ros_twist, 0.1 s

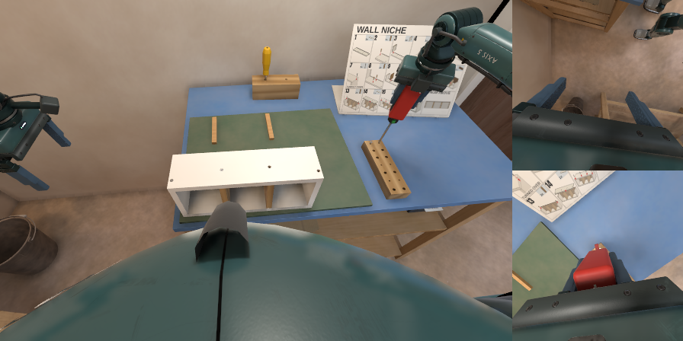R 595 -474 997, 18 -10 -98, -49 -87 0, 42. L 456 402 1009, 1 -1 -100, -100 2 -1, 110. Base. Head -6 54. Camera 101 -7 1406, 59 -6 -81, -10 -99 0

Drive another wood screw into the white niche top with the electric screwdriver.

right_twist: {linear: {x: 0.000, y: 0.000, z: 0.000}, angular: {x: 0.00, y: 0.00, z: 0.00}}
right_gripper: {position: 0.032}
left_twist: {linear: {x: 0.000, y: 0.000, z: 0.000}, angular: {x: 0.00, y: 0.00, z: 0.00}}
left_gripper: {position: 0.110}
cmd_vel: {linear: {x: 0.000, y: 0.000}, angular: {z: 0.00}}
head: {pan: 0.00, tilt: 0.00}
